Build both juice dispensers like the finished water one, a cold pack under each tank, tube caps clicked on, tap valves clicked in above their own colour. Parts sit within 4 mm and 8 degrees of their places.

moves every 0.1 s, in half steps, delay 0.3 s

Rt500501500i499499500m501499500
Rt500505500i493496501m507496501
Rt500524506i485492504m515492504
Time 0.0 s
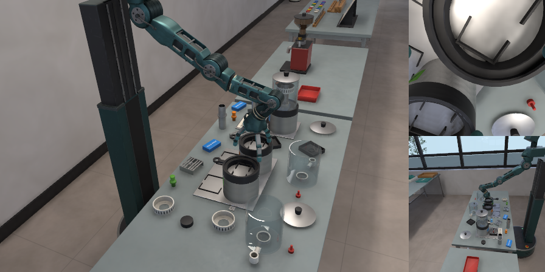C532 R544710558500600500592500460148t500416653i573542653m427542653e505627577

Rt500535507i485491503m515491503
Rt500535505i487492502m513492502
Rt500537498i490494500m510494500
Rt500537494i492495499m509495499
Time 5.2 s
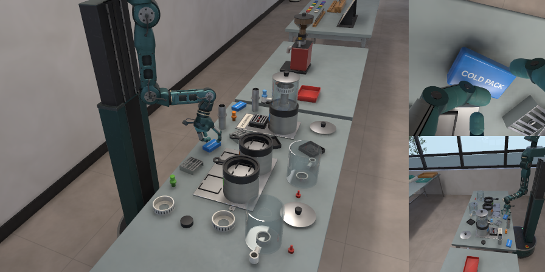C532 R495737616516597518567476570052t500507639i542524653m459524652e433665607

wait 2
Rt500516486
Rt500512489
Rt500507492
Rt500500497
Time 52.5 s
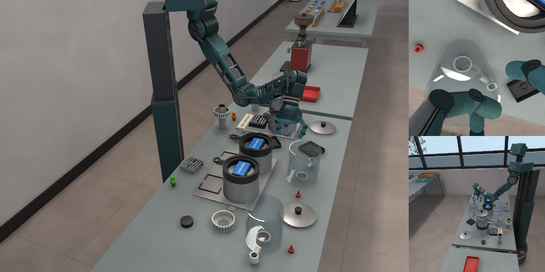C532 R577697555506599511546487588054t500518628i538522652m462522652e537670601

R519498497496504502500t500456526i488493500m512493500
R538494492493510504500t500453524i495497500m505497500
R561490487490516507500t500459512i506503499m494504499
R574492487488520508500t500471503i512507499m488507499
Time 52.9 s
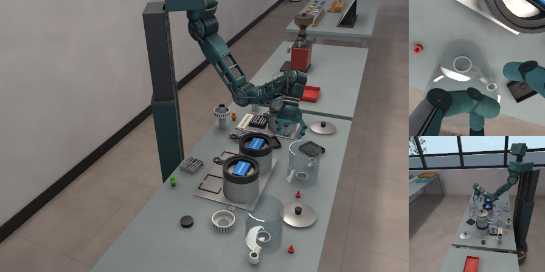C532 R579698555506599510546488588031t500503640i530517653m470517653e538669601

R566504489488518508500t500476501i515509500m485509500
R548518493489514505500t500479500i516509500m484509500
R525528496495508503500t500482499i516509500m484509500
R510530497t500483500i516509500m484509500
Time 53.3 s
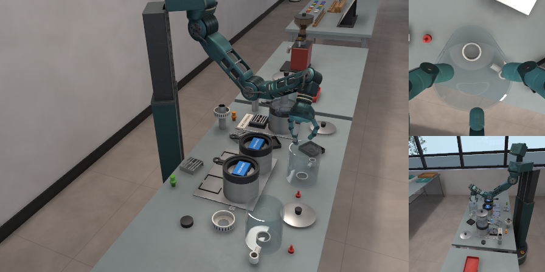C532 R592697552501600502557497582074t500455653i539523652m461523652e549660600

R500522500t500483500i516509500m484509500
Rt500484500i516509500m484509500
Rt500485499i514508499m486508499
hold
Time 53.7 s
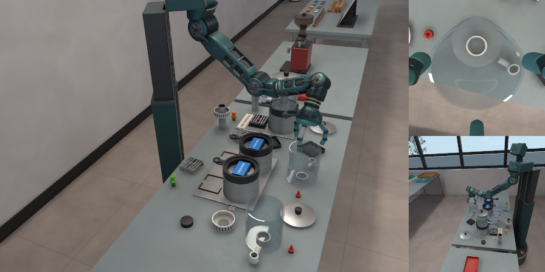C532 R595702551500600500560500580121t500431653i559534653m441534653e551658600

R500500500m497502500
Rt500499500
hold
hold
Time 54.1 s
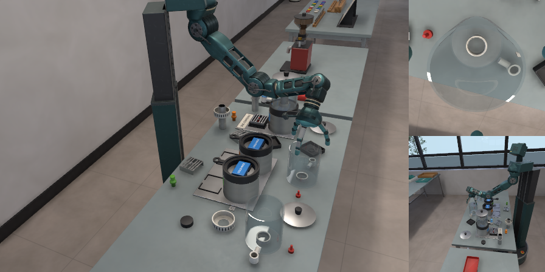C532 R595702551500600500560500580148t500416652i573542652m427542652e551658600

hold
R500522500t500505500i496497500m503498500
R500544500500502500500t500506500i495497500m504498500
R498556501t500505500i495497500m504498500
R500550500t500504500i495497500m504498500
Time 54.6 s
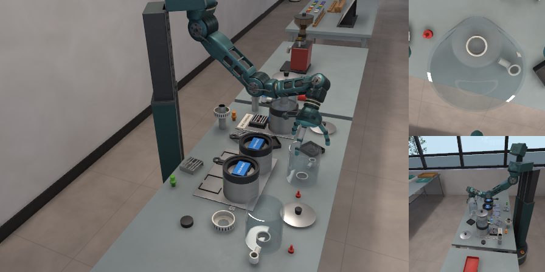C532 R595702551500600500560500580148t500416652i573542652m427542653e551658600

R500540500i495497500m504498499
R500530500t500502500i495497500m503498499
R500518500t500502500i496497500m504498500
Rt500503500i495497500m505497500
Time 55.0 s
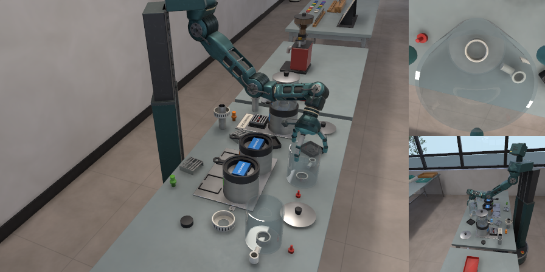C532 R595713551500600500561500579136t500424652i565538652m433539653e550660601

Rt500503500i499500500m505497500
Rt500504500m501500500
Rt500500501i497498501m503498501
Rt500511502i482490502m517490502
